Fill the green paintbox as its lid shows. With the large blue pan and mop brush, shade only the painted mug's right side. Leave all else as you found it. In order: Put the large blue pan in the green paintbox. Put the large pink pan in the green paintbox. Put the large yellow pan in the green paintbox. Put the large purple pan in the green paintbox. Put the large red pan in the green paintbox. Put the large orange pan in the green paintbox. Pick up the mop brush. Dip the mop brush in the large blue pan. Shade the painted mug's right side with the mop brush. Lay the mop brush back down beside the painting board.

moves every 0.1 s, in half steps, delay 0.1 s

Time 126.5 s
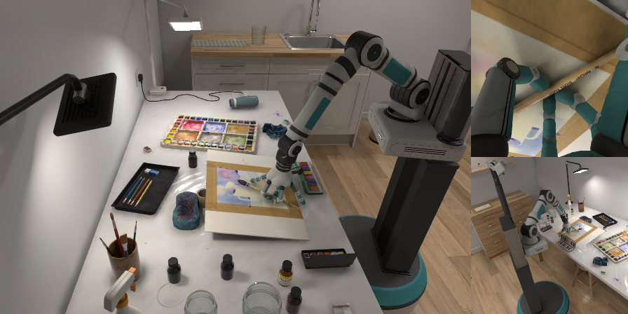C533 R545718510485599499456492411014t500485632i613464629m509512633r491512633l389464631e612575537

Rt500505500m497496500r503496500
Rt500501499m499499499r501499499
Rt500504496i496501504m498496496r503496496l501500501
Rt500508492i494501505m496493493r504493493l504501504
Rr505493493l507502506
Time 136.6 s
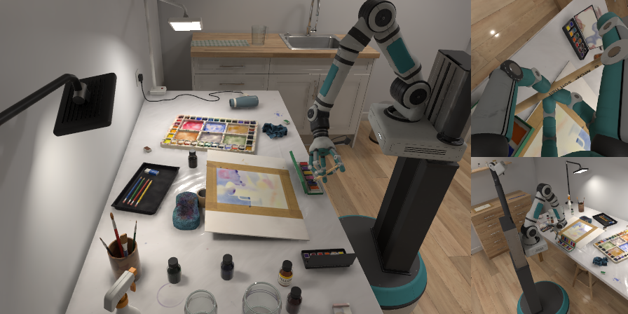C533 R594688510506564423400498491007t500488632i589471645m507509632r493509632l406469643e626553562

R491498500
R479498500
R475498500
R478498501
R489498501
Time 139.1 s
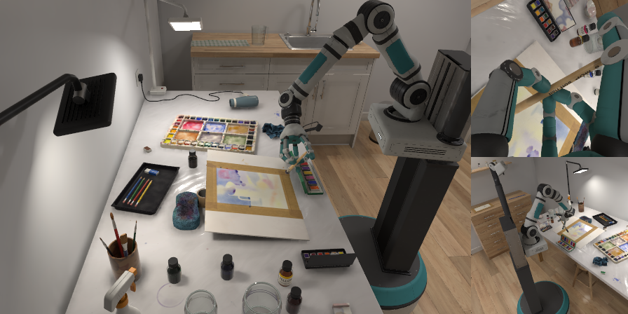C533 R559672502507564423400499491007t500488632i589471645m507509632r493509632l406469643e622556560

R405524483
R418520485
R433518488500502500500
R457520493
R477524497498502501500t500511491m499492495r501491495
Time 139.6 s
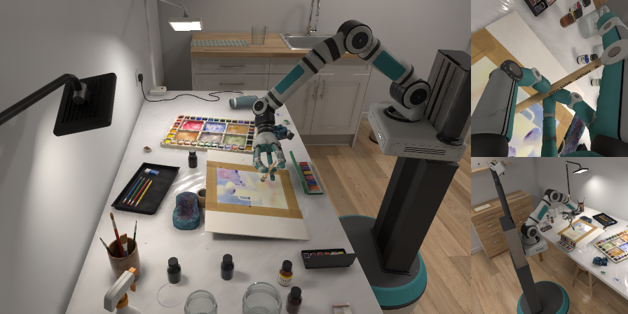C533 R534679497507563423400500491007t500488632i589471645m507509632r493509632l406469643e606574557

R493514499
hold
R503498501
hold
hold
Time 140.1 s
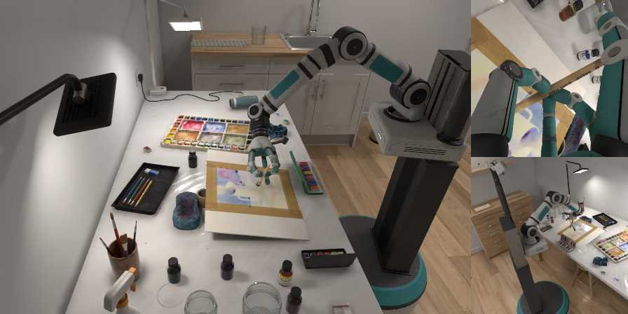C533 R532682496506563422400500492007t500488632i589471645m507509632r493509632l406469643e605576557

hold
R504506502
R504516502499498503500
R499516498
R492508493
R485500495
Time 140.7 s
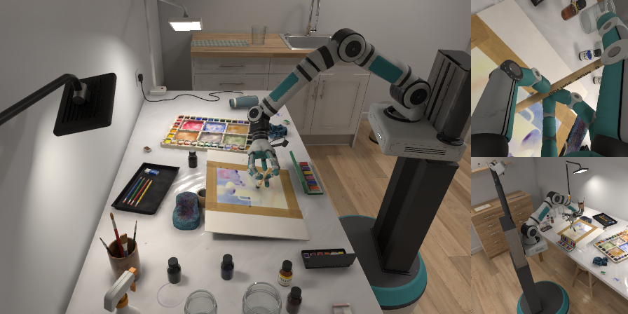C533 R532685496506563422400499491007t500488632i589471645m507509632r493509632l406469643e604578556

R478496498
R472492500
R473494501
R473494501
R472492500
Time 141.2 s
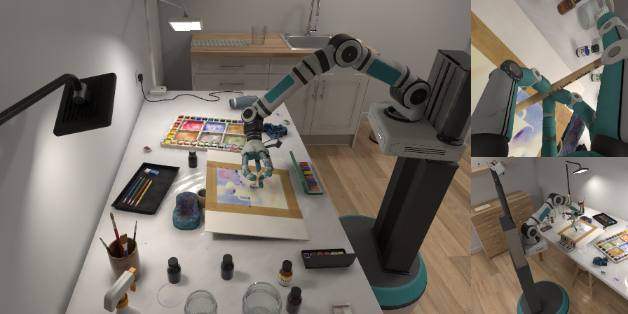C533 R524685495506563422400499491007t500488632i589471645m507509632r493509632l406469643e601584556

R472492500
R473492501
R475494500
R474492499
R474494499
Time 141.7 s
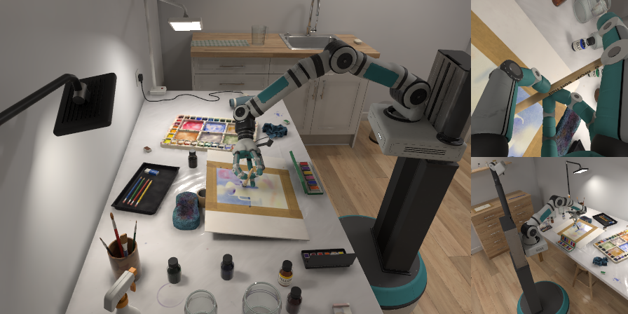C533 R517684495506563422400499491007t500488632i589471645m507509632r493509632l406469643e598589556

R476492502
R491488508
R504482511
R510480510
R507480505
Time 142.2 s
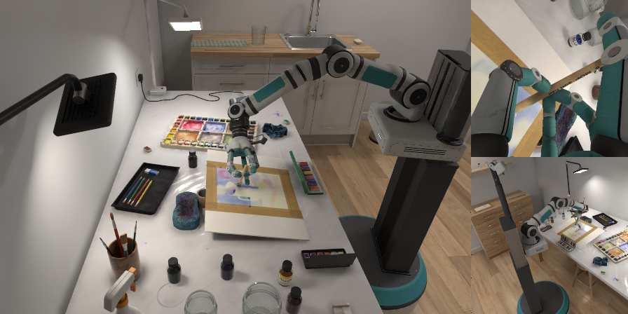C533 R513681495506563422400499491007t500488632i589471645m507509632r493509632l406469643e597592556

R504486502
hold
hold
hold
R505502493
R507508484
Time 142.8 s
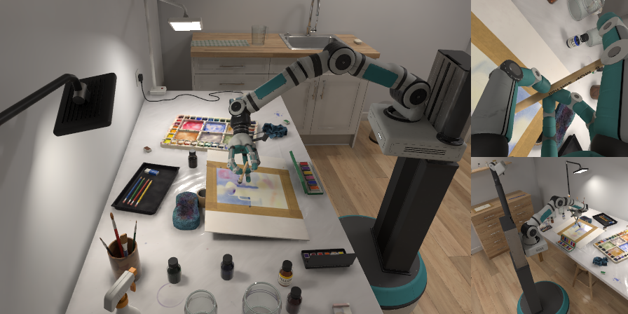C533 R513679496506563422400499491007t500488632i589471645m507509632r493509632l406469643e598590556

R504514484
R500514491
R497510495
R499506494
R511502496
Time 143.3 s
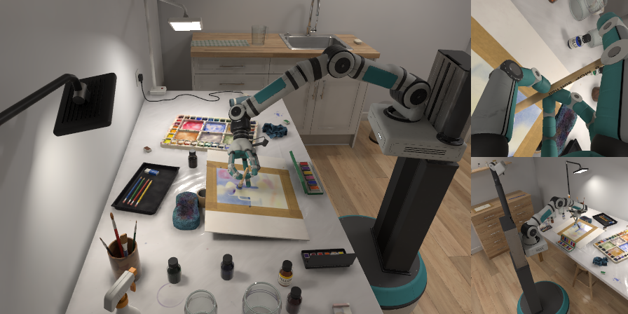C533 R513683492506563422400499491007t500488632i589471645m507509632r493509632l406469643e597593555

R525502500
R531500501
R533502502
R534502504
R534502504
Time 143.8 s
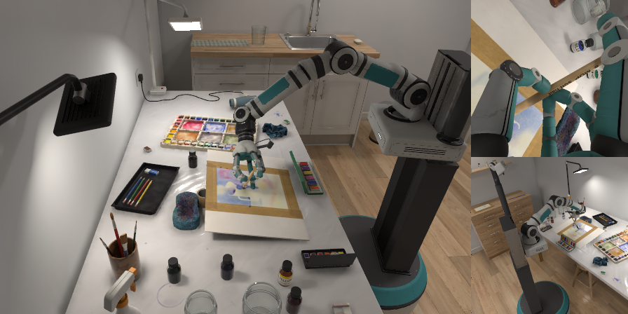C533 R519684492506563422400499491007t500488632i589471645m507509632r493509632l406469643e599588554

R533502502
R533504502
R533502502
R536502503
R534502504
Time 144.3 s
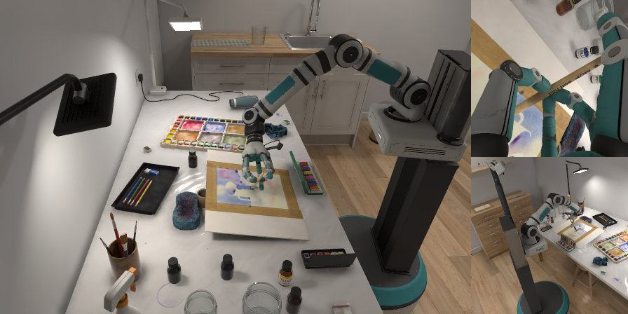C533 R527685492506563422400499491007t500488632i589471645m507509632r493509632l406469643e602582554

R530502504
R516500512
R502498520
R495496524
R492496523
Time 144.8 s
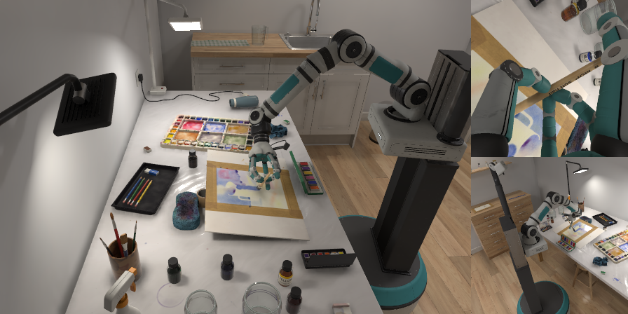C533 R532686495506563422400499491007t500488632i589471645m507509632r493509632l406469643e604579556

R483496514
R475494505
R470492501
R470492501
R470494501
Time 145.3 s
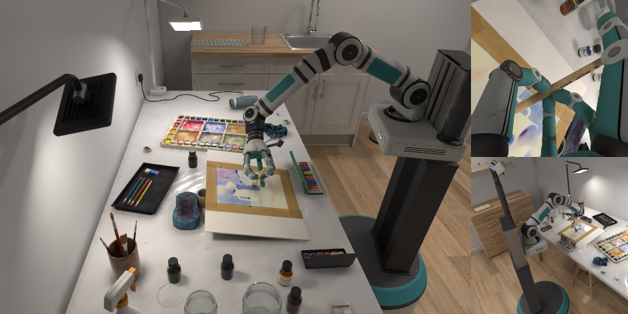C533 R527685497506563422400499491007t500488632i589471645m507509632r493509632l406469643e602582557

R472492500t500511490m499492496r502492495
R473492501
R470492501
R471494498
R475492496
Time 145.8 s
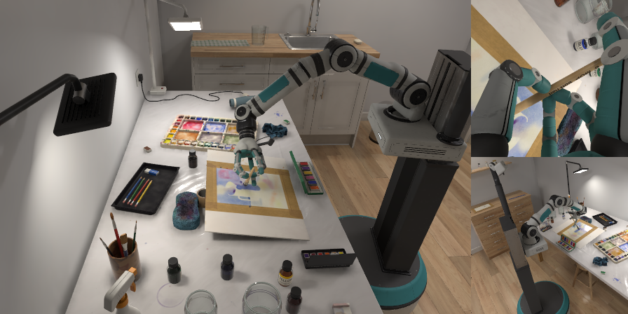C533 R518684497506563423400499491007t500488631i589471645m507509632r493509632l406469643e599588557

R476492495
R477492497
R490490503
R506484510
R510478510
